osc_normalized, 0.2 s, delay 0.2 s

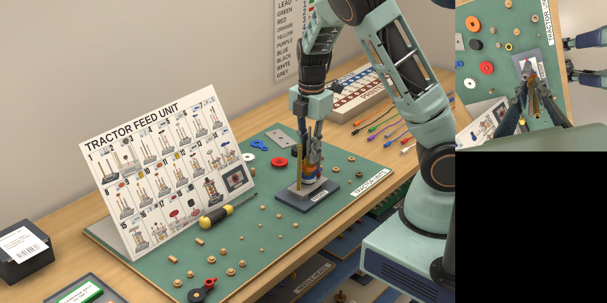R 421 -80 939, 0 0 -100, -100 0 0, 20. Base. Camera -379 981 1748, 62 -60 -52, -71 -70 -4

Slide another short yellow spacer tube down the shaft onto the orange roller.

[0.000, 0.000, 0.000, 0.000, 0.000, 0.000, 0.52, 0.000, 0.000, 0.000]
